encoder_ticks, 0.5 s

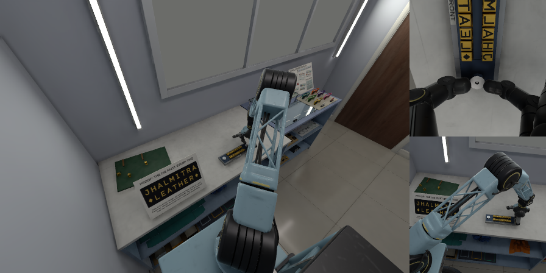R joints 50 56 4 87 -6 37 -42, 570 -546 838, -1 0 -100, 100 0 -1, 19, tips 0 -23 158, 30 120 161, 0 19 159, -30 119 161. Torso joints 575. Base. Camera 11 161 1731, 62 -37 -69, -52 -86 0
2613,2686,2096,3041,1979,2471,1568,19,0,-23,158,30,120,161,0,19,159,-30,119,161,575,0,0,2048

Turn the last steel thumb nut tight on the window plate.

2516,2705,1942,3007,2194,2531,2099,3,0,-18,156,30,115,165,0,12,157,-30,113,166,575,0,0,2048
